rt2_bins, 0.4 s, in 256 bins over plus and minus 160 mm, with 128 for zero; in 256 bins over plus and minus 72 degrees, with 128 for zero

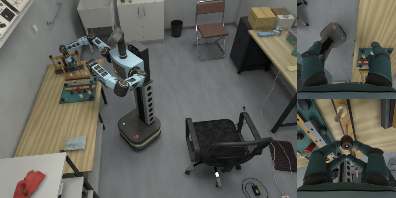R 310 -602 938, -13 17 -98, -79 -62 0, 25, tips 19 -20 131, 19 22 131, -19 9 127, -19 -7 127. L 349 37 1126, 0 0 -100, 81 -59 0, 112, tips 19 66 131, 19 -66 131, -19 -66 131, -19 66 131. Base. Camera 784 1250 2262, -41 -54 -74, -76 65 -5

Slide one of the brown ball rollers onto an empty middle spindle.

0 129 128 84 128 128 128 231 128 128 128 128 128 128 128 128 128 128 128 128 128 128 128 128 128 128 0 128 128 128 128 128 128 128 128 128 128 128 128 128 128 128
